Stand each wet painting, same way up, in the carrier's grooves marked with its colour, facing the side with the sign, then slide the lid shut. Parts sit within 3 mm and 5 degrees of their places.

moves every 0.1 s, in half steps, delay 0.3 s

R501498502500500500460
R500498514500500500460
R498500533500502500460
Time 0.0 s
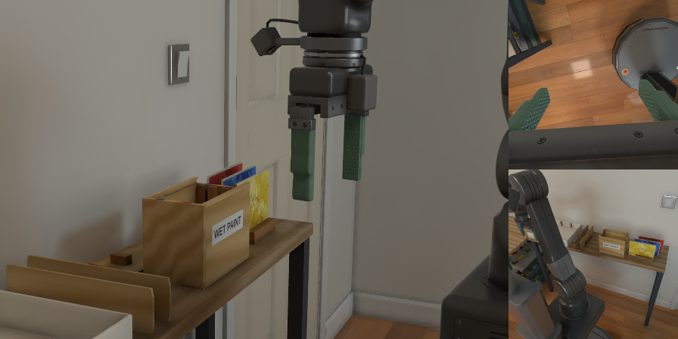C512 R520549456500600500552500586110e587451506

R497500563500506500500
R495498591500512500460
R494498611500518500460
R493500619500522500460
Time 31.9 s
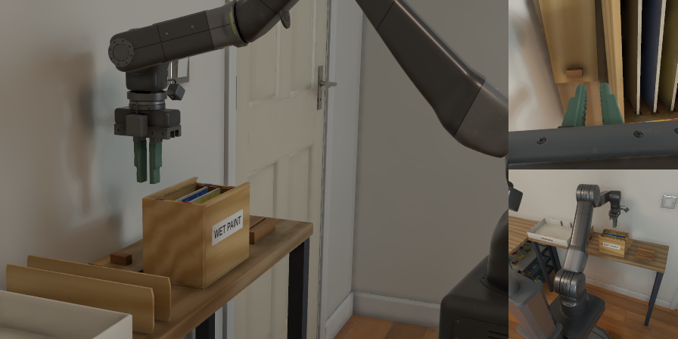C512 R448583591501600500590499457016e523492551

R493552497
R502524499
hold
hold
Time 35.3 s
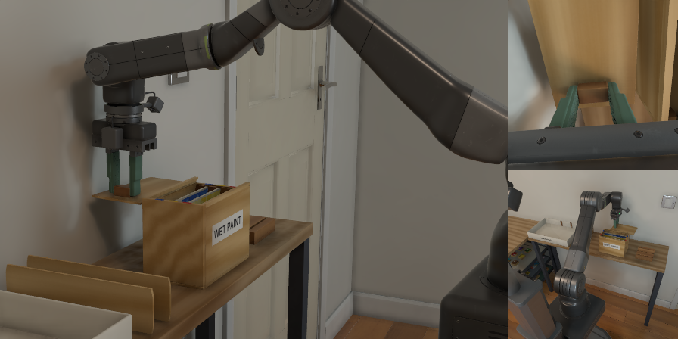C512 R442581595499600500589501454035e520496553

R562420569
R578442563500490500500
R591468554499476498500
R591490544499460498500
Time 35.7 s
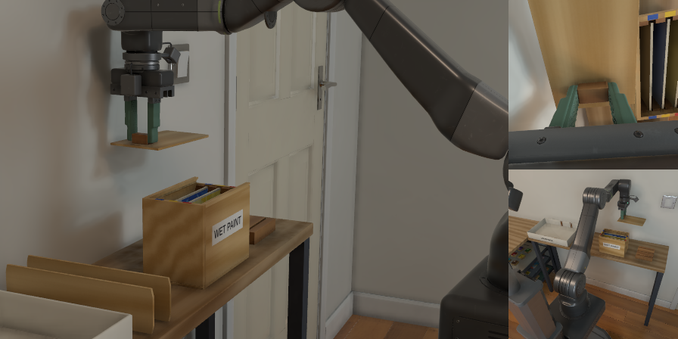C512 R452558610499600500589501454035e529487560

R580506532502446499500
R569514525502436499500
R559516522502434499500
R554516521500436500500
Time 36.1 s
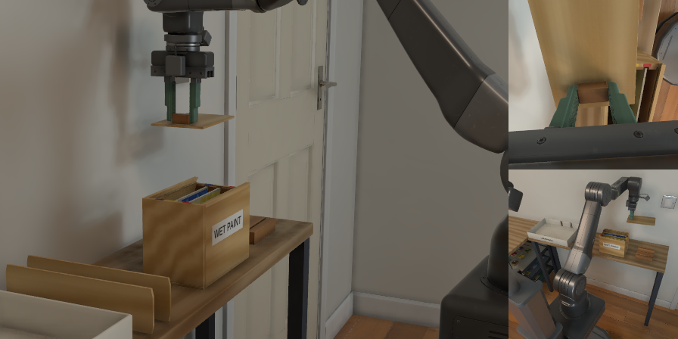C512 R470555620499600499598500480035e541478563

R551518521500436500500
R548518523500434500500
R543520524500434500500
R540518526500434500500
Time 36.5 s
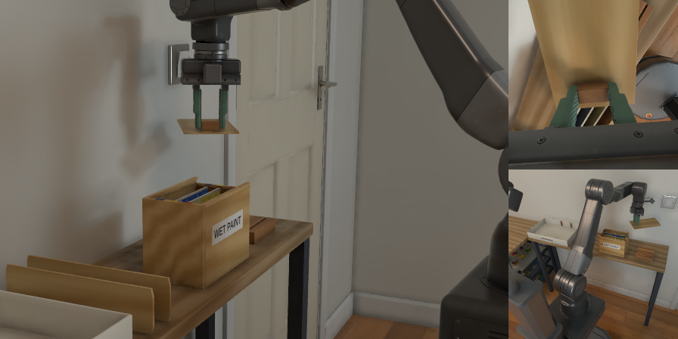C512 R481559625500600499596501528035e547474565

R538518527502436499500
R537516528502436499500
R532516529500434500500
R532516532500434500500
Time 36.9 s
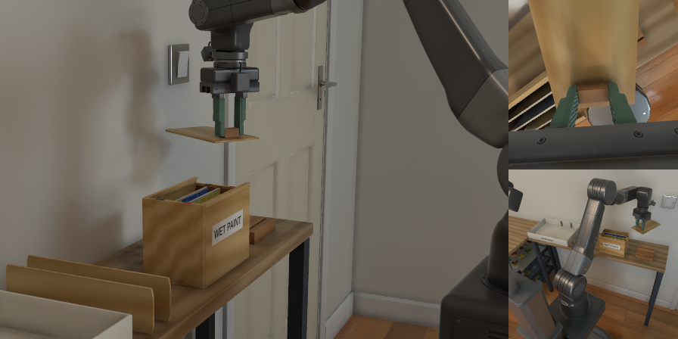C512 R490563631500600499572500569035e550473568

R530518533500436500500
R528516534501436502500
R527516535501434502500
R526514538502434499500
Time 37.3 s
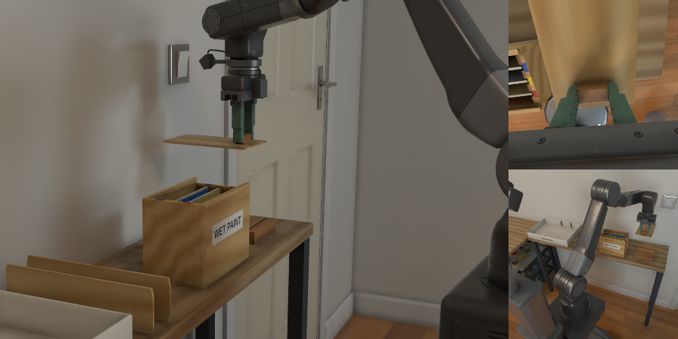C512 R496567637501600499532501595035e551474572

R525516539502436499500
R523516540500436500500
R522516543501434502500
R522518546501434502500
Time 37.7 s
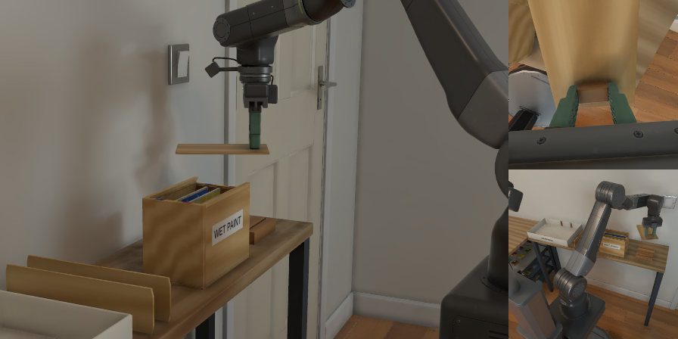C512 R501571646501600500485500599035e552477577

R520520547500436500500
R515522543500440500500
R506524530500450500500
R494520502501454502500
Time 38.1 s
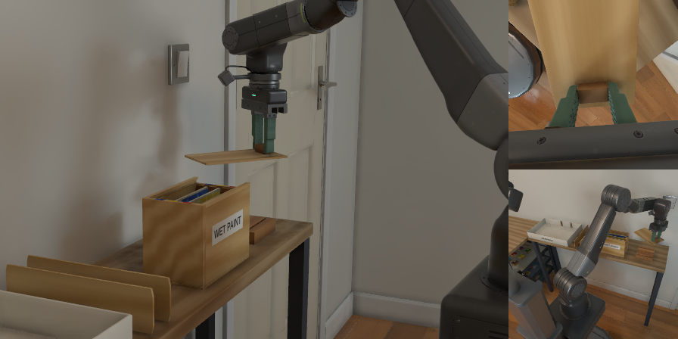C512 R506575656501600500441500581035e552481584

R481514465501450502500
R474504445502454499500
R478500447500468500500
R487500463500482500500
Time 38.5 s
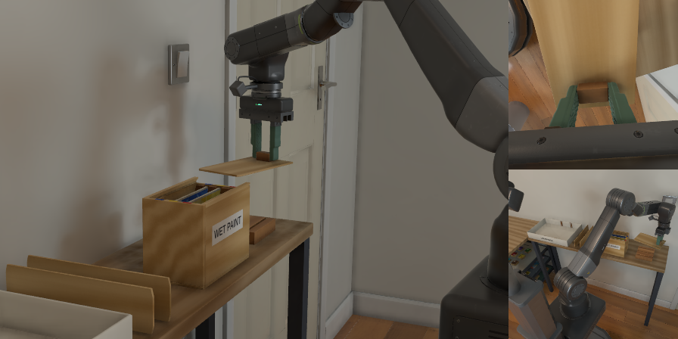C512 R505580657500600500415500553035e551483585

hold
R499498496498498501500
hold
R502498499
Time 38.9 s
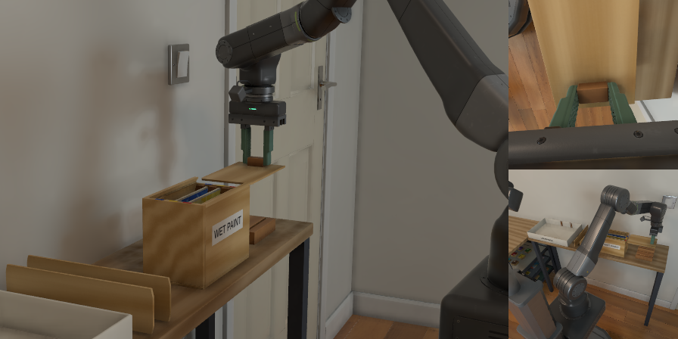C512 R501580649501600501408500539035e550481581

R498498494
R495498489
R491500484
R493500483
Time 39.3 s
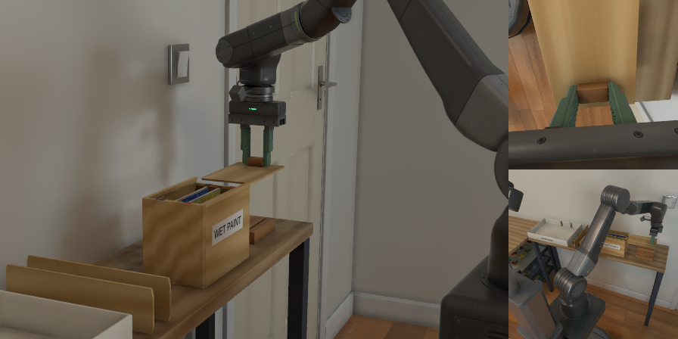C512 R501580649500600500408500538035e550481581

R495500482
R495500482
R495500482
R493498483
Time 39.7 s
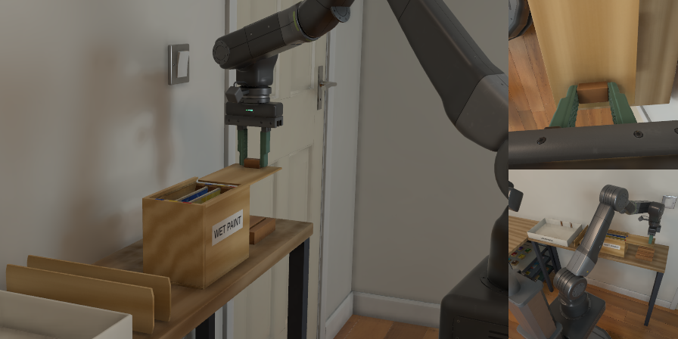C512 R500581646500600500408500538035e549480579

R495498486
hold
hold
hold
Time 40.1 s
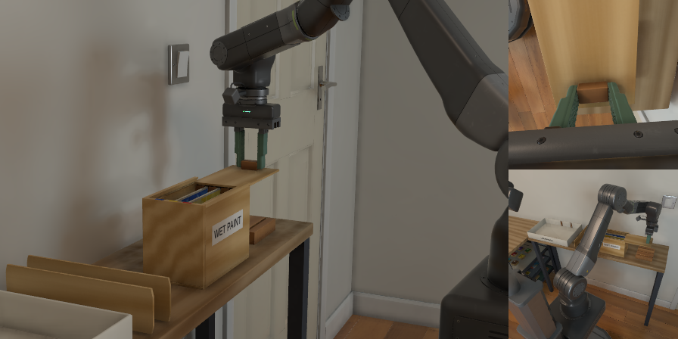C512 R498581643500600500408500538035e548480578

R498498487
R491498472
R484496455502500499500
R480496443
R477498435
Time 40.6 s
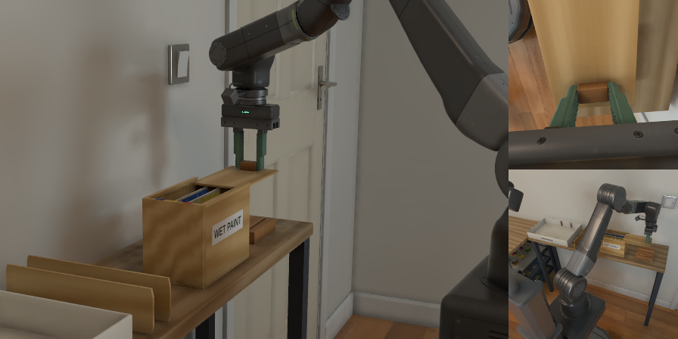C512 R497581641500600500408500539035e548479576

R475498432
R474498431
R474500431
R473500433
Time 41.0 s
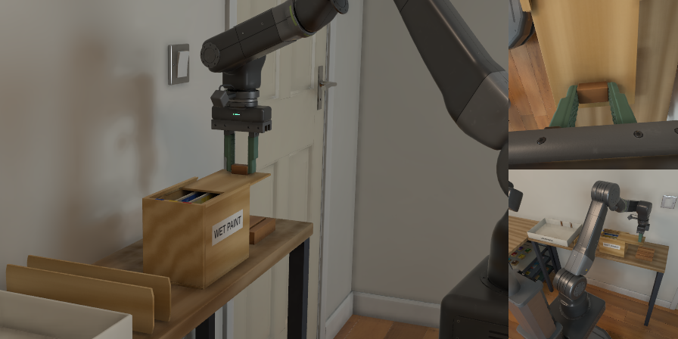C512 R492581628501600501408500539035e547476569

R474498435
R476498441
R482498449
R488498465
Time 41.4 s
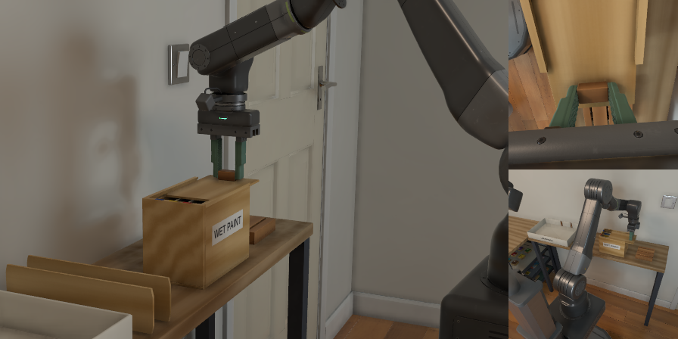C512 R486581614501600501408500539035e545473561

R492498474
R495498482
R495498486
R499498491
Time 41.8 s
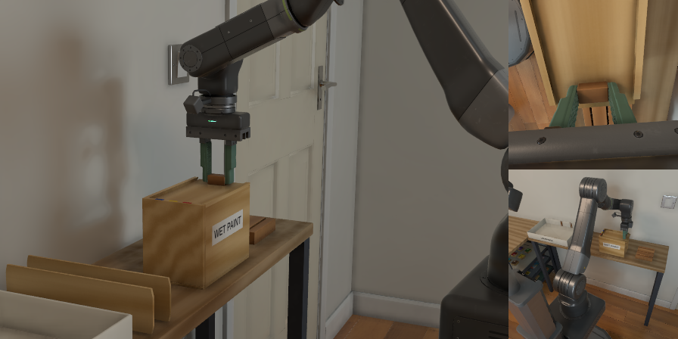C512 R483581606501600501408500539035e544472557

hold
hold
hold
R502498499501500502512
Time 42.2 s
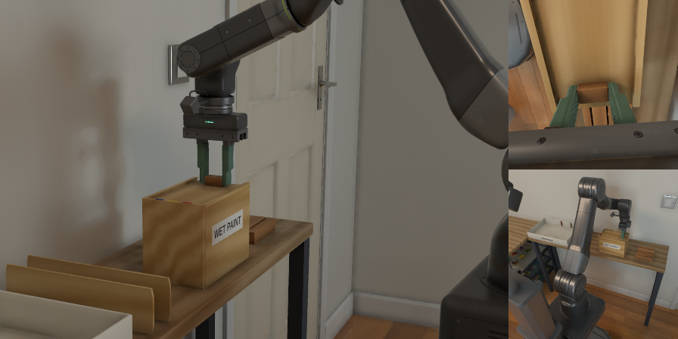C512 R482581604501600501408500539035e544472556

hold
R502498499500500500500
hold
R500500500
hold
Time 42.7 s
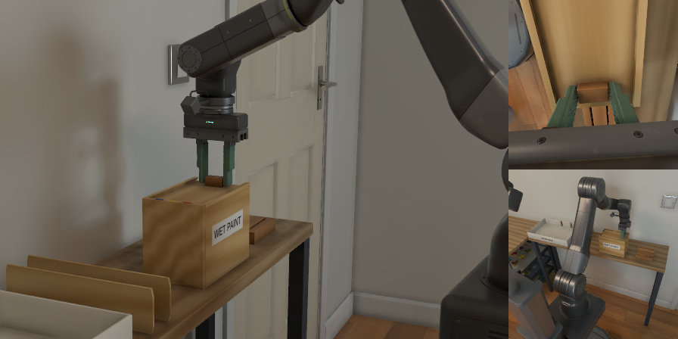C512 R482581604500600501408500539047e544472556

R502492499
R502478499
R505456497
R509434492
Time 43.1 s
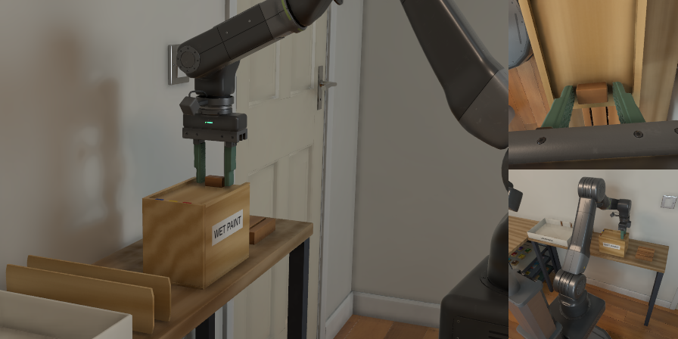C512 R482581604501600501408500539047e544472556

R522422482
R539422473
R547438470
R545464476
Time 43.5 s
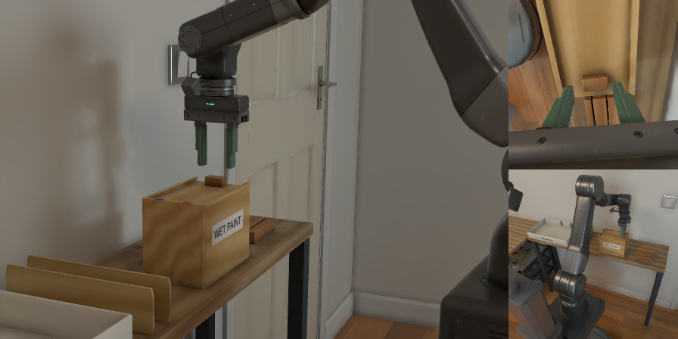C512 R484568602500600501408500539047e550467553

R530486487
R514496495
hold
hold
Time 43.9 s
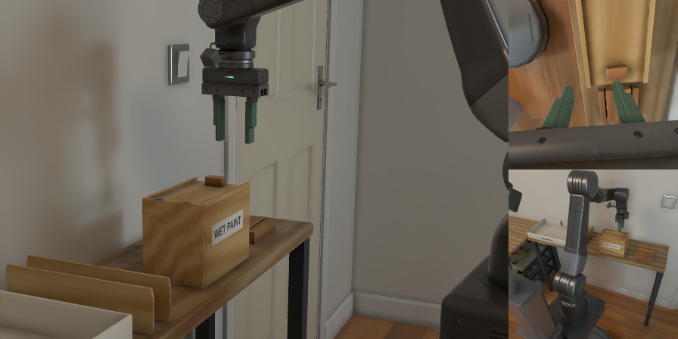C512 R492560597500600501408500539047e560460548

hold
hold
hold
hold
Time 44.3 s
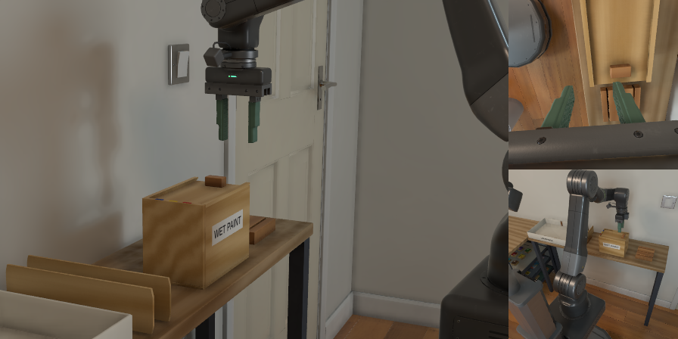C512 R493560597500600501408500539047e560460548

hold
hold
hold
hold
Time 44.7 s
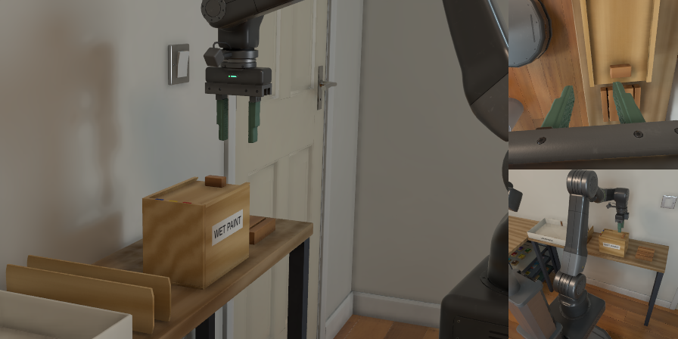C512 R493560597500600501408500539047e560460548

hold
hold
hold
hold
